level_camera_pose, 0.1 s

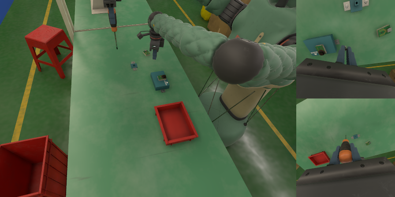R -147 369 724, -2 100 0, -13 -1 99, 29. L 53 617 786, 0 100 -1, 17 1 98, 8. Camera 718, 2 79 61, 100 -2 0
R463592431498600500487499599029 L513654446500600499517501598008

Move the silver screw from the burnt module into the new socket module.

R463592431498600500487499599000 L511654454500600500533500595000
